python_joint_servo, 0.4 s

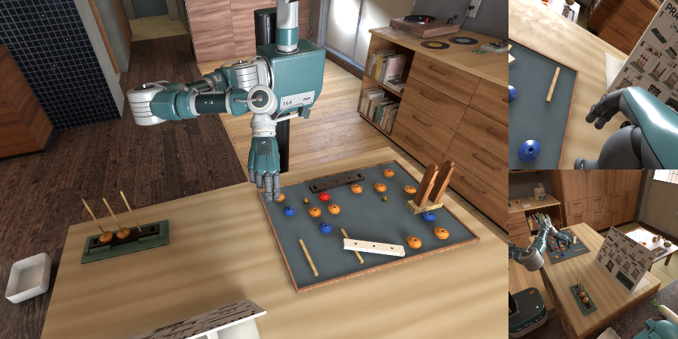R joints 105 68 -94 131 64 -88 82, 470 -217 930, 1 1 -100, 95 -33 1, 46, tips 15 16 125, 24 77 126, 7 77 126, -10 40 65, -21 39 59. Torso joints 563. Base. Camera 980 -398 1444, -74 20 -64, 30 95 -6
arm.servo_j([1.840, 1.183, -1.646, 2.287, 1.115, -1.534, 1.431])
arm.gripper.move(0.046)
arm.move_thumb(0.015, 0.016, 0.125)
arm.move_index(0.024, 0.077, 0.126)
arm.move_middle(0.007, 0.077, 0.126)
arm.move_ring(-0.010, 0.040, 0.065)
arm.move_little(-0.021, 0.039, 0.059)
torso.move(0.563)
base.move(0.000, 0.000, 0.000)

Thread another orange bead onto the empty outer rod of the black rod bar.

arm.servo_j([1.765, 0.857, -1.702, 2.228, 1.037, -1.619, 1.767])
torso.move(0.562)
